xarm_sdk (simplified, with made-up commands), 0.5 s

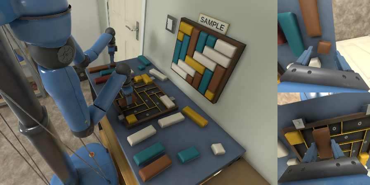R 368 -53 87, 12 7 -99, -2 100 7, 48. L 454 453 66, 0 0 -100, 36 93 0, 71. Base. Camera 99 -677 741, 36 66 -66, 89 -45 4
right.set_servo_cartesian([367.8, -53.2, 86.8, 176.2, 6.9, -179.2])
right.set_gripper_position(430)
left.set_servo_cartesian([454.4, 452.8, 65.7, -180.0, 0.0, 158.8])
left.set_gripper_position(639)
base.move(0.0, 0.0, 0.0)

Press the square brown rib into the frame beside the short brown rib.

right.set_servo_cartesian([371.6, -51.6, 52.1, 179.3, 1.2, -179.0])
right.set_gripper_position(341)
left.set_servo_cartesian([456.7, 453.6, 31.2, -179.9, -0.1, 159.3])
left.set_gripper_position(277)
base.move(0.0, 0.1, 0.0)
